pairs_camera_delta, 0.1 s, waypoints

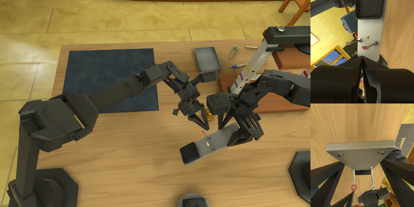R 206 95 576, -26 72 64, 16 68 -71, 60. L 152 67 573, 60 80 8, 23 -27 94, 0. Camera 1472, 3 -47 -88

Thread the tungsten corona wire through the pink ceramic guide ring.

R: position x=-4 y=+8 z=+9 rotation rx=+0.7 ry=-1.7 rz=+1.6 grip=-5 | L: position x=-3 y=+7 z=+8 rotation rx=+0.5 ry=-1.8 rz=+2.1
